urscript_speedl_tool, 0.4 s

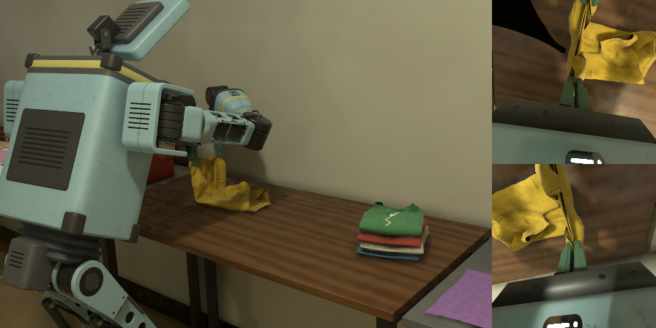R -118 484 1990, -4 100 4, -76 -6 65, 4. L -199 483 1886, 10 97 20, 75 6 -66, 5. Base. Camera 1408, -1 26 97, 100 5 0

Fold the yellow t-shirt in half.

speedl(in_tool([-0.006, -0.115, -0.039, -0.17, 0.03, 0.00]), a=5) # right
rq_move(253) # right
speedl(in_tool([0.014, 0.115, -0.035, 0.16, -0.03, 0.02]), a=5) # left
rq_move(240) # left
set_base([0.000, 0.000, 0.000])
